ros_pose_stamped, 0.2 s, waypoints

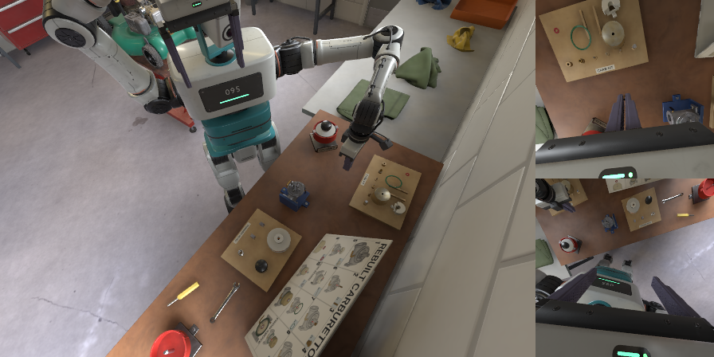R 250 -42 505, 0 0 -100, 13 -99 0, 128. L 415 315 114, 0 1 -100, 54 -84 -1, 5. Base. Camera 792 -69 864, -50 11 -86, 33 94 -7
right_pose: {position: {x: 0.2502, y: -0.0425, z: 0.5047}, orientation: {x: 0.998, y: 0.066, z: 0.000, w: 0.000}}
right_gripper: {position: 0.1280}
left_pose: {position: {x: 0.4153, y: 0.3152, z: 0.1139}, orientation: {x: -0.960, y: -0.281, z: -0.002, w: 0.006}}
left_gripper: {position: 0.0046}
base: {forward: 0.0000, left: 0.0000, turn_left: 0.000}

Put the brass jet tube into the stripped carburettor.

right_pose: {position: {x: 0.2504, y: -0.0424, z: 0.5047}, orientation: {x: 0.998, y: 0.066, z: 0.000, w: 0.000}}
left_pose: {position: {x: 0.4151, y: 0.2500, z: 0.1289}, orientation: {x: -0.960, y: -0.281, z: 0.000, w: 0.002}}
left_gripper: {position: 0.0000}
